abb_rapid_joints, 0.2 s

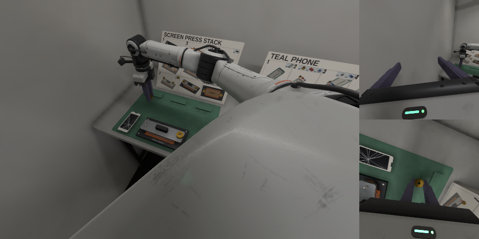R joints 75 27 -70 50 -109 90 -16, 615 -280 39, 1 0 -100, 59 -80 1, 29. L joints 6 44 70 134 -80 89 -4, 361 384 427, 91 -41 -11, -41 -91 0, 128. Torso joints 347. Base. Head -42 52. Camera 125 -51 506, 45 -41 -79, -68 -74 0
T_ROB_R: MoveAbsJ [74.6,27.4,-70.0,50.5,-108.9,90.4,-15.9], vmax, fine, tool0;
T_ROB_R: g_MoveTo 28.8;
T_ROB_L: MoveAbsJ [5.9,43.9,69.9,134.2,-80.3,88.9,-3.7], vmax, fine, tool0;
T_ROB_L: g_MoveTo 128.0;
Set_torso [346.5];
Set_base [0.0,0.0,0.0];
Set_head [-42.5,52.4];

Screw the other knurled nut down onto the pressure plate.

T_ROB_R: MoveAbsJ [77.1,28.7,-71.1,53.2,-106.7,92.7,-36.6], vmax, fine, tool0;
T_ROB_R: g_MoveTo 0.0;
Set_base [0.1,-0.2,0.0];
Set_head [-42.4,52.4];
